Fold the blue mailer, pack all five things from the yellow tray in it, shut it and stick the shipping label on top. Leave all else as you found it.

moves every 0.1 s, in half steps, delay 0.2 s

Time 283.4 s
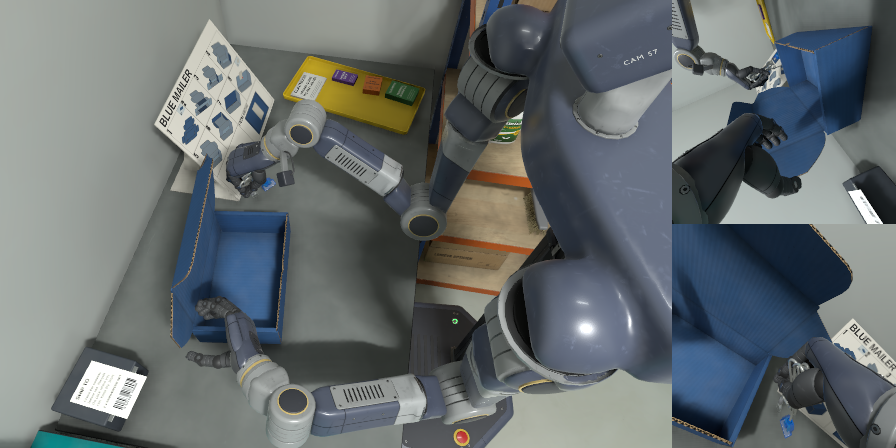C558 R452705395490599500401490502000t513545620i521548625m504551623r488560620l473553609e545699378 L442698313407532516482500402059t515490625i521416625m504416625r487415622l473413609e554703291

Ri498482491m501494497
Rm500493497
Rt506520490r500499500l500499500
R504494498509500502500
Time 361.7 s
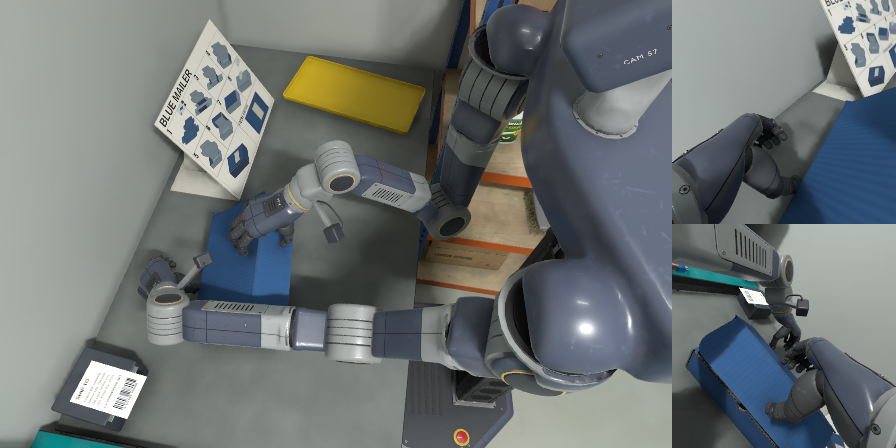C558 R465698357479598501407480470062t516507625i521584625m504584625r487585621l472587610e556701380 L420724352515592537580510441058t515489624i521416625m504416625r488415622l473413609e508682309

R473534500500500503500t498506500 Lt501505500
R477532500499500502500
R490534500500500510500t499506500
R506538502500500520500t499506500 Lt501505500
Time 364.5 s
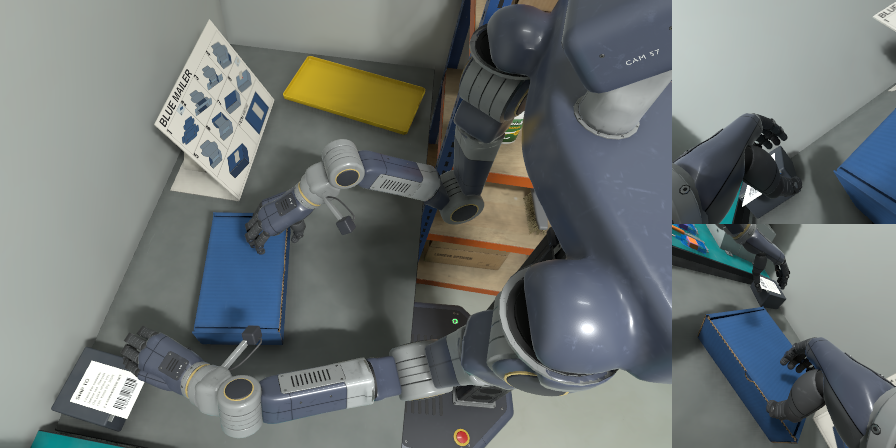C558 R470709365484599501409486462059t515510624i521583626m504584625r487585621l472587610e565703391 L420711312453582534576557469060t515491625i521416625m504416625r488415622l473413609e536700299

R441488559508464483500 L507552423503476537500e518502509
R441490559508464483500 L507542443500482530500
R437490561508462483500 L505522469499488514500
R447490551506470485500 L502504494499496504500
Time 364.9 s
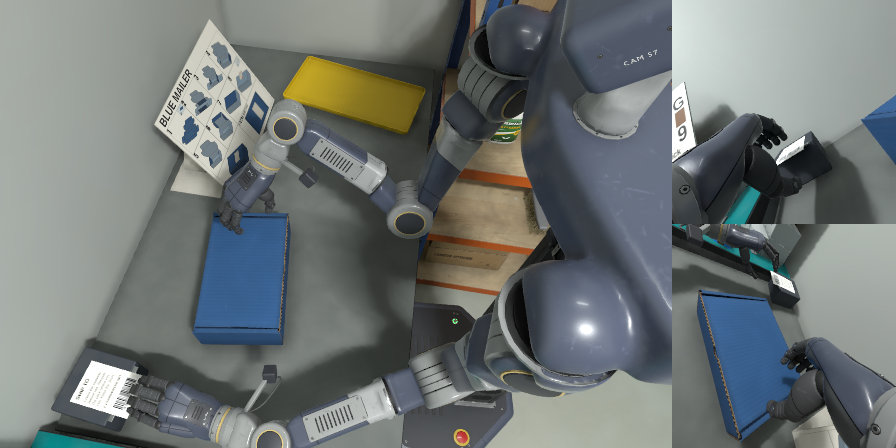C558 R457707378498600503422500437059t515510624i521584625m504584625r487585621l472587610e538696378 L421719293426563525560578483060t515491625i521416625m504416625r488415622l473413609e546702298

R475492526505484494500
hold
hold
R504500498500502500500
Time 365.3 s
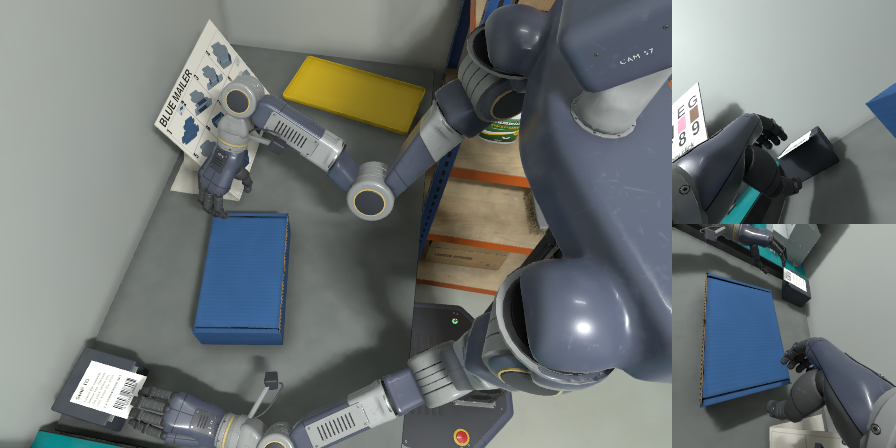C558 R446705389507599508438511422059t515510624i521584625m504584625r487585621l472587610e519686382 L421722289421557521556582485060t515491625i521416625m504416625r488415622l473413609e546702298

hold
hold
hold
hold
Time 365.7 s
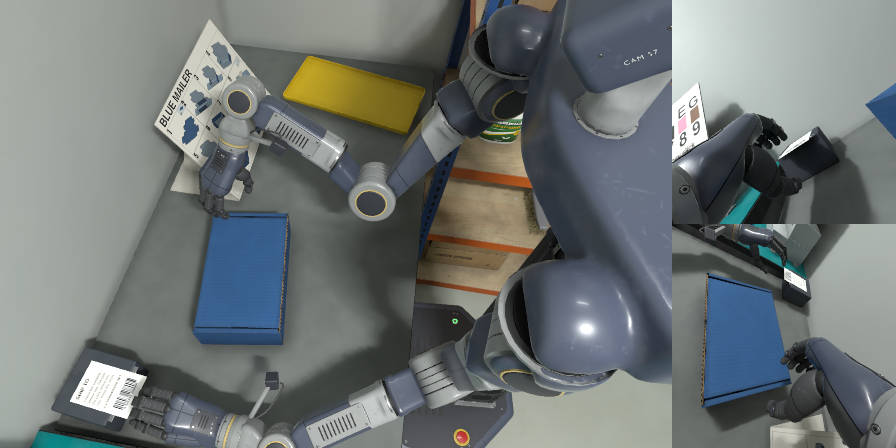C558 R447705388507599508438511423059t515510624i521584625m504584625r487585621l472587610e519686382 L421722289421557521556582485060t515491625i521416625m504416625r488415622l473413609e546702298

R503498500
L503498500
L503498500
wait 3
R499496502500500503500
R495490504
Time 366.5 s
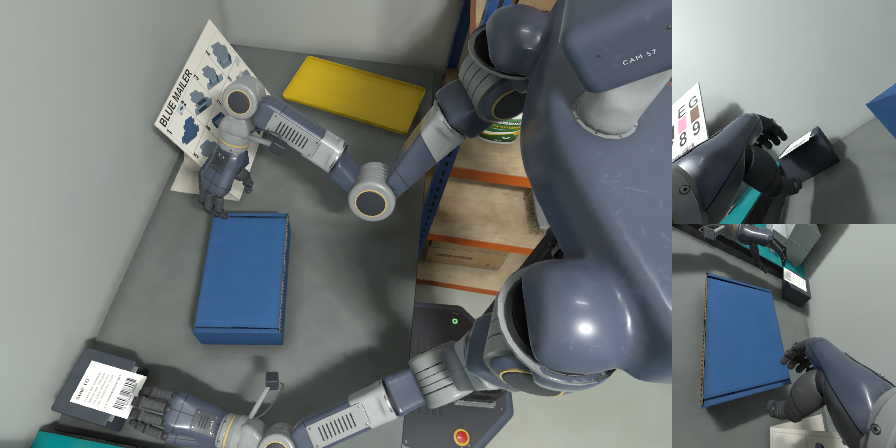C558 R447705388507599508438511423059t515510624i521584625m504584625r487585621l472587610e519686382 L421722289421558521556582485060t515491625i521416625m504416625r488415622l473413609e546702298

R494486505502500504500e496502522
R491486506501502506500e500506537
R490486507501502506500e501506543
R494488505501500506500e501506548
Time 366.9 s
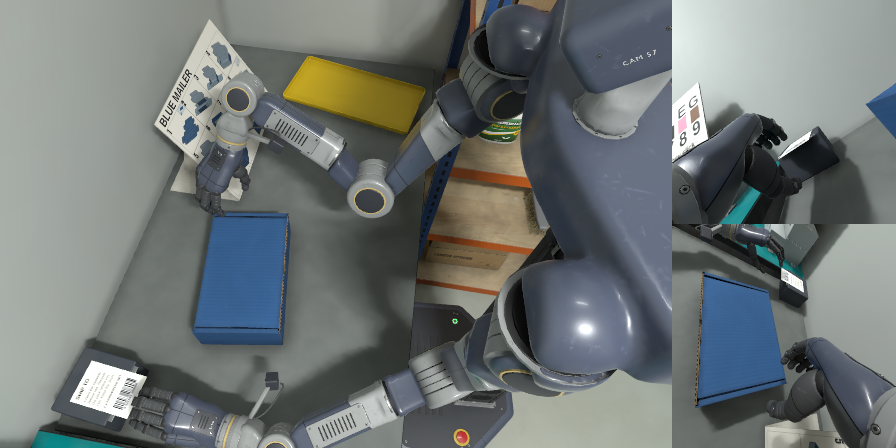C558 R445703389505599509437510423059t515510624i521584625m504584625r487585621l472587610e519686384 L421722289421558521556582485060t515491625i521416625m504416625r488415622l473413609e546702298

R498494503e503508552
R503498500500500500500e506506552
R508506496500500497500e509504549
R511510496498498496500e511504546
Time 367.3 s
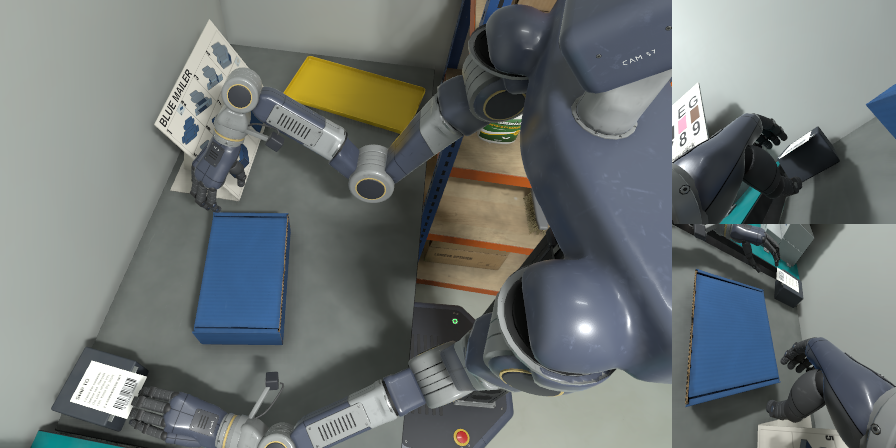C558 R443701390502599510437509423059t515510624i521584625m504584625r487585621l472587610e519688394 L421722289421557521556582485060t515491625i521416625m504416625r488415622l473413609e546702298

R514512495496498495500e510504540
R515512496498500496500e510502530
R512510497498500496500e509502522
R507506498e503500512
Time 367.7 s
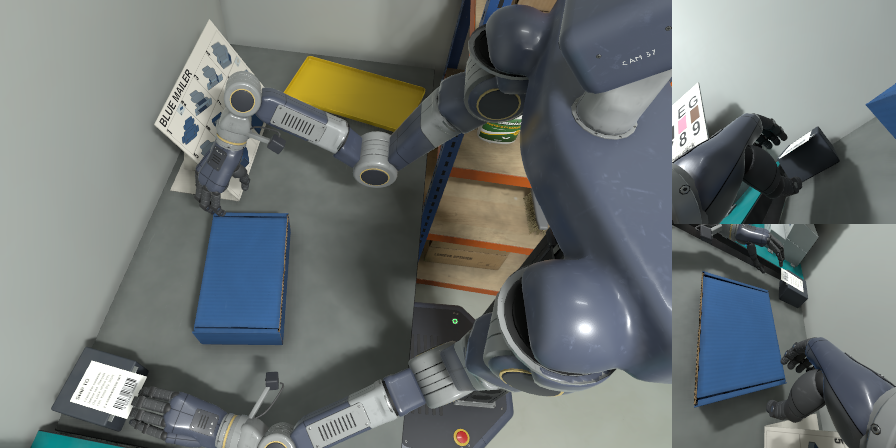C558 R445704389505599509438510423059t515510624i521584625m504584625r487585621l472587610e522689404 L421722289421557521556582485060t515491625i521416625m504416625r488415622l473413609e546702298

R504502498e501500506
hold
hold
hold
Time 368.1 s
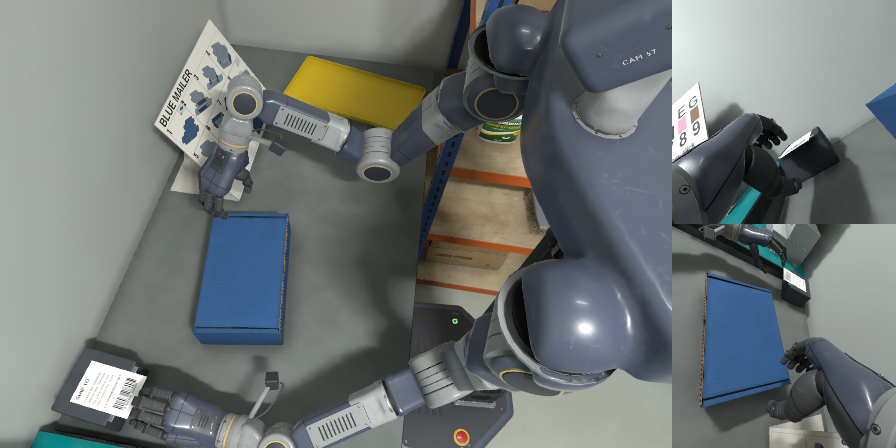C558 R446705388506599508438510423059t515510624i521584625m504584625r487585621l472587610e523689407 L421722289421558521556582485060t515491625i521416625m504416625r488415622l473413609e546702298

L472498507t500492500i500508500m500509500r500508500l500508500
L443498513t500488500i500512500m500512500r500512500l500511500
L442498514t500489500i500512500m500512500r500512500l500510500
L458498509t500490500m500506500r500505500l500509500
L481496506t500497500i500505500m500505500r500505500l500503500
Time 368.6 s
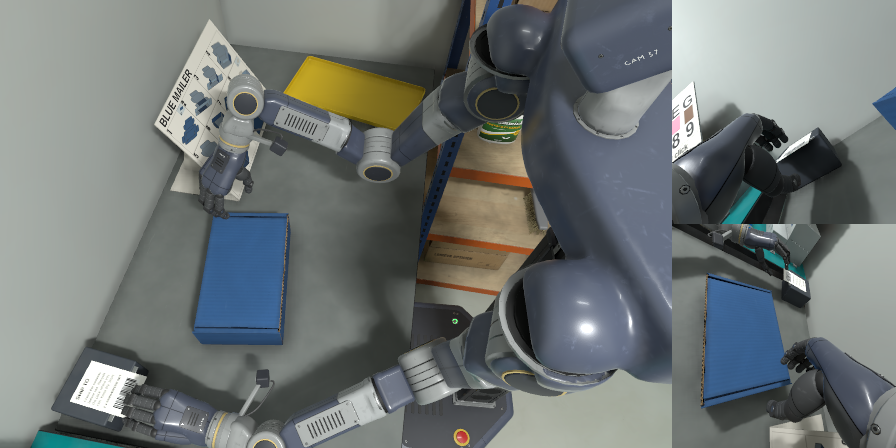C558 R447705388506599508438510423059t515510624i521584625m504584625r487585621l472587610e523689407 L417722290421557521555582485051t515487625i521420625m504421626r488420622l473419610e539700300

Lt500497500i500504500m500504500r500504500l500503500
L503498500i500501500m500501500l500502500
Lt500492498i500504499m500502499
Lt500495500i500505500m500505500r500505500l500504500
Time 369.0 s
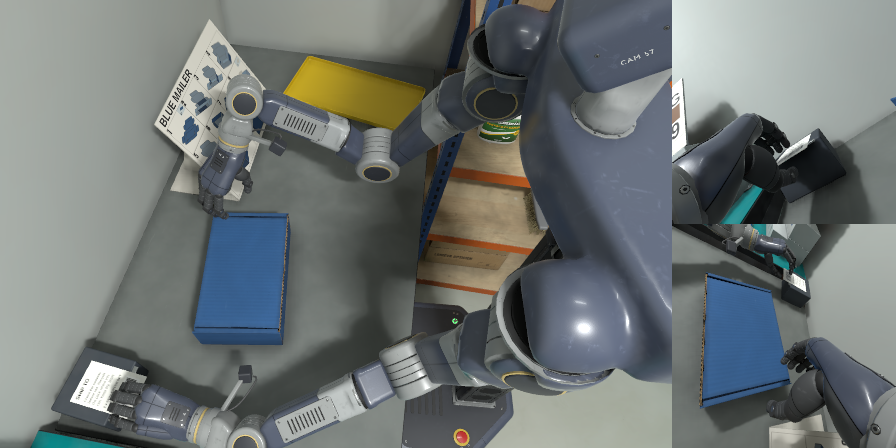C558 R446705388506599508438510423059t515510624i521584625m504584625r487585621l472587610e523689407 L409722292421558521556582485031t515477625i521431625m504431626r488430622l473428610e534699301

Lt500496500r500505500l500505500
L503498500t500498500i500504500m500505500r500505500l500505500
Lt500496500i500505500m500505500r500505500l500506500
Li500505500m500505500r500505500l500506500
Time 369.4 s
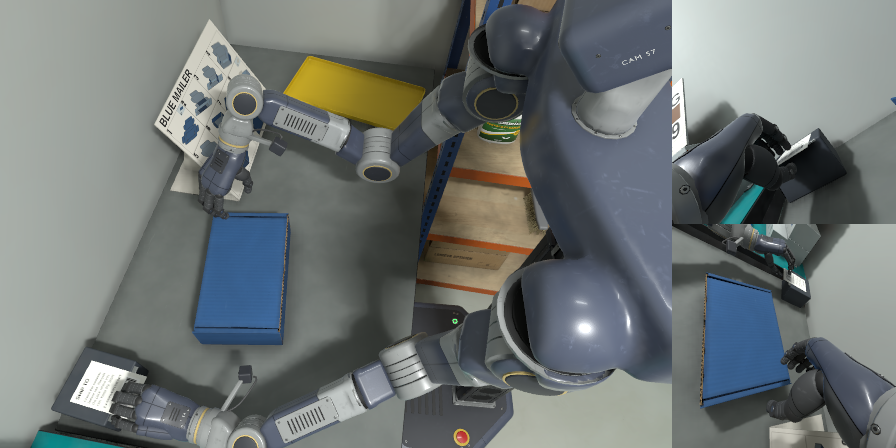C558 R446705388507599508438510423059t515510624i521584625m504584625r487585621l472587610e523689407 L409722292421558521556582485020t515471624i521436625m504436625r488436622l473433610e533699301

Lt500497500i500505500m500505500r500505500l500506500
Lt500496500i500505500m500505500r500505500l500506499
Li500505500m500505500r500505500l500506499
Lt499496500i500505500m500505500r500506500l500505500
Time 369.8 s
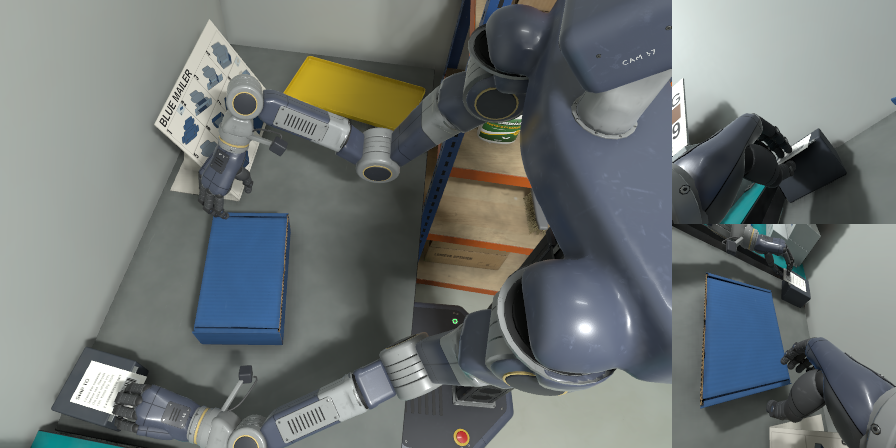C558 R446705388506599508438510423059t515510624i521584625m504584625r487585621l472587610e523689407 L409722292421557521556582485011t515468624i521441625m504441625r488441622l473439610e533699301

Lt499496500i500505500m500504500
Lt500495500i500501500m500501499
Lt500494498i500504498m500503498r500505500l500505500
Lt501486495i499507496m501505497
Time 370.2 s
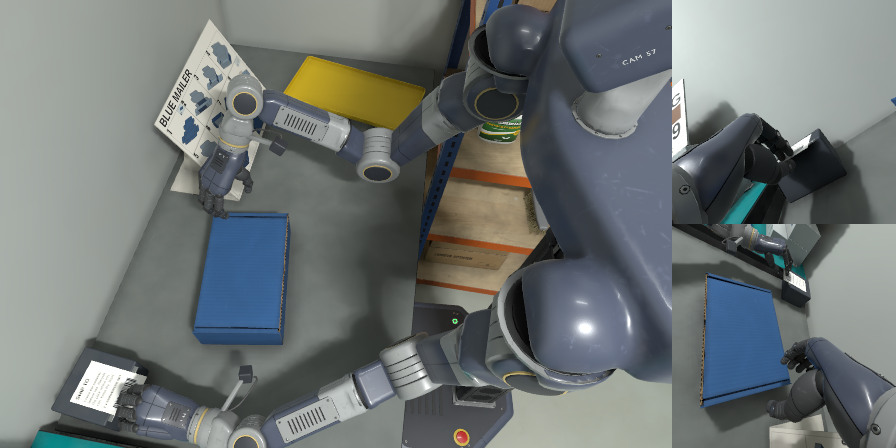C558 R446705388506599508438510423059t515510624i521584625m504584625r487585621l472587610e523689407 L409721292421557521555582485004t515465625i521447626m504446626r487448622l473446609e534699300

Lt502479491i499510495m501506497r501503498
L503500500t502477491i499510495r501504498
L512490501i499510496m500506498
L523480502i499511495
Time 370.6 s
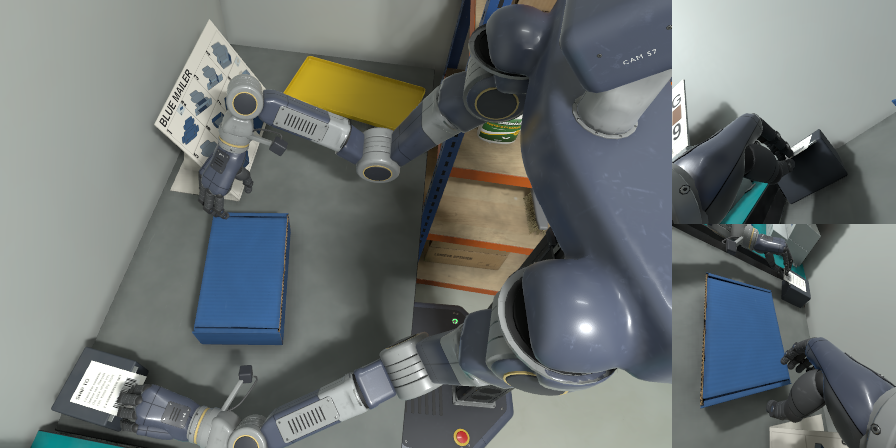C558 R447705388506599508438510423059t515510624i521584625m504584625r487585621l472587610e523689407 L409721292421557521555582485000t515463624i520449625m504448625r487451622l473451609e534699301

L536462505t503482493i500512495m500507497r501506497
L538444509501500498500i500513495m500505498
L528432519502502491500r500501499
L520424527500502483500
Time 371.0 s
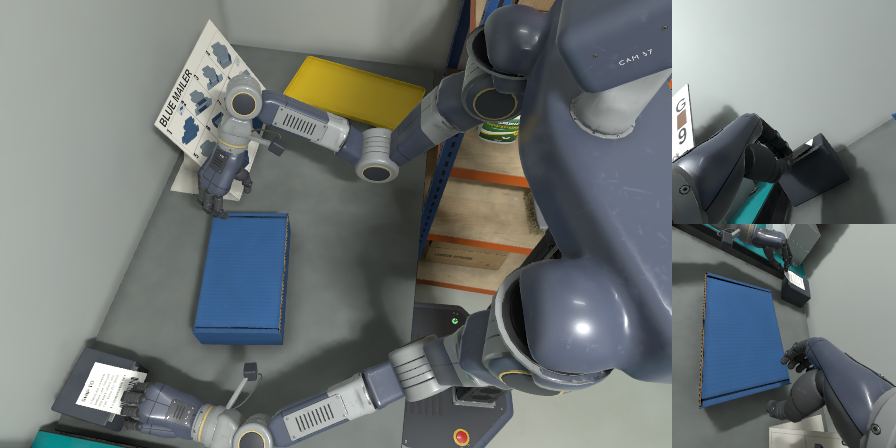C558 R446705388507599508438511423059t515510624i521584625m504584625r487585621l472587610e523689407 L412718292421557520556582485000t515460623i520449625m504449625r488452622l473451609e539700300

L520422537500498480500
L527424548500496480500
L541436558499494484500
L554452568500492490500
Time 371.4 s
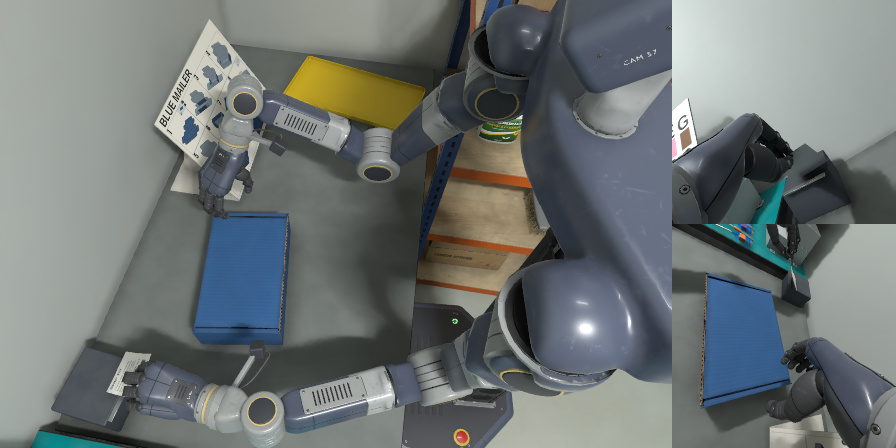C558 R446705388507599508438510423059t515510624i521584625m504584625r487585621l472587610e523689407 L418701298427566521564575485000t515459623i520449626m504449625r488455620l473451609e545702298

L561466575500490493500
L561472578498490496500
L559482571499488502500
L553496562499488504500
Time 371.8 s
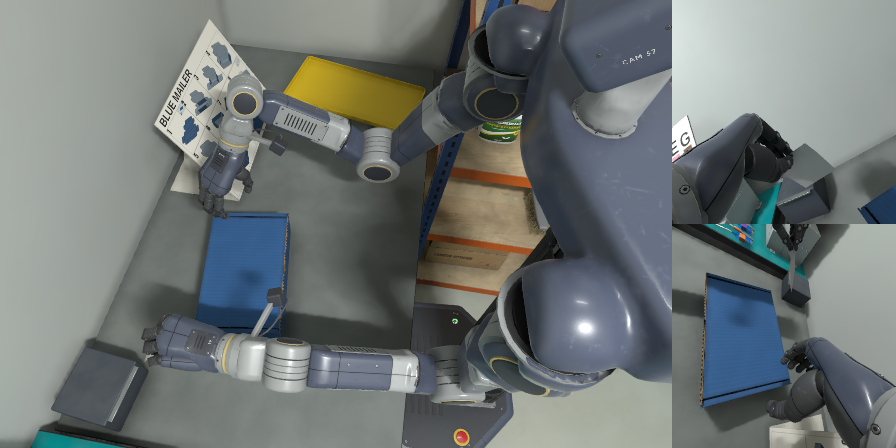C558 R446705389506599508438510423059t515510624i521584625m504584625r487585621l472587610e523689407 L427691310432571517570570487000t515459623i520449626m504449625r488455620l473451609e553703297

L550502557500488507500t502484493m501506497
L552504561498488509500
L557506567499486512500
L557508575499486512500
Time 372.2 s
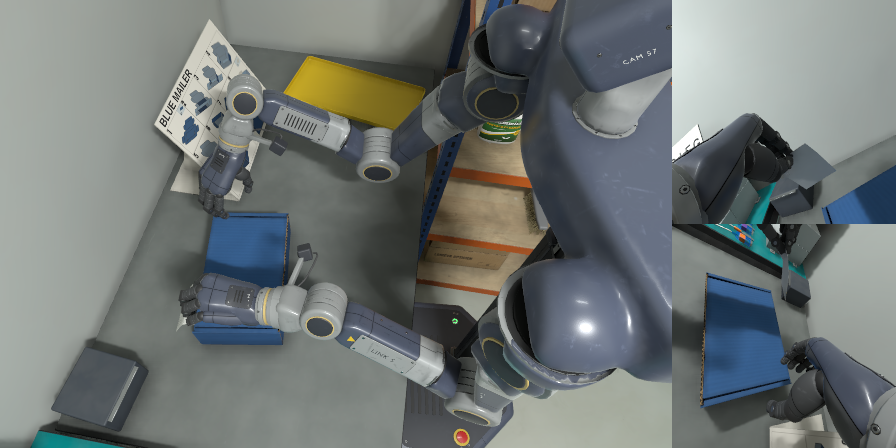C558 R446705389507599508438510423059t515510624i521584625m504584625r487585621l472587610e523689407 L440688326430571510570571492000t515459623i520449626m504449625r488455620l473451609e560703290

L552514581498488513500
L537524587499490514500
L515534591501496516500
L503540572500500510500
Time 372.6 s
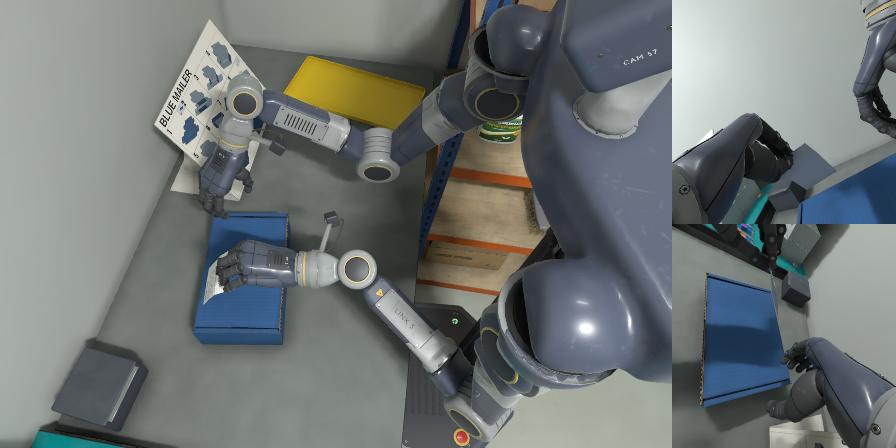C558 R446705388506599508438510423059t515510624i521584625m504584625r487585621l472587610e523689407 L451690341424565503565576498000t515459623i520449625m504449625r488455620l473451609e560703287

L503540532
L508538503
L514536495
R504504475 L517534498
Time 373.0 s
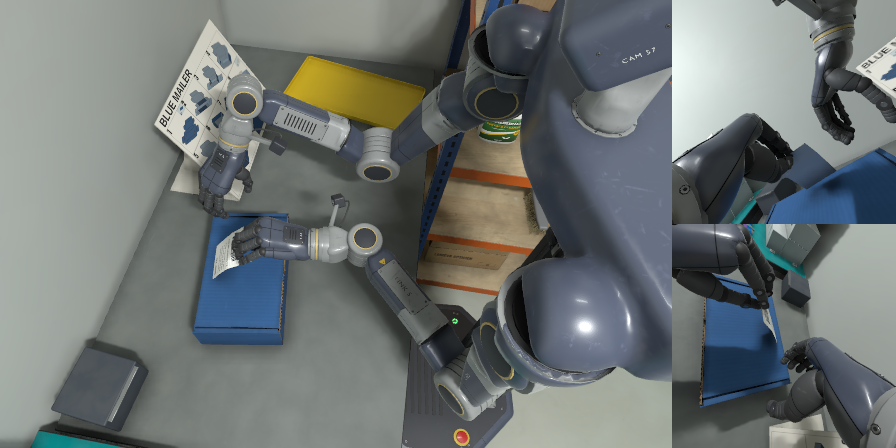C558 R446705389507599508438510423059t515510624i521584625m504584625r487585621l472587610e523689407 L454698358418558500558582500000t515459623i520449625m504449625r488455620l473451609e557703294

R506516435 L518534499t501485494i499513494
R509534412 L518534499
R513550412 L518534499
R512552437 L514528498
